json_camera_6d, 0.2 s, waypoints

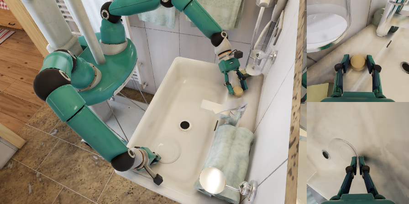R 10 227 798, 44 24 87, -62 78 9, 6. L 354 -55 839, 29 95 -12, -96 29 -6, 48. Camera 797, -12 -60 -79
{"right": {"position": [0.010, 0.227, 0.798], "rotation": [0.651, 0.579, -0.490, -0.620, 0.779, 0.095], "gripper": 0.006}, "left": {"position": [0.354, -0.055, 0.839], "rotation": [0.024, -0.130, -0.991, -0.955, 0.289, -0.061], "gripper": 0.048}}

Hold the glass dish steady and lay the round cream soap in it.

{"right": {"position": [0.027, 0.227, 0.796], "rotation": [0.660, 0.572, -0.487, -0.614, 0.784, 0.089], "gripper": 0.000}, "left": {"position": [0.348, -0.065, 0.836], "rotation": [0.023, -0.124, -0.992, -0.957, 0.286, -0.058], "gripper": 0.043}}
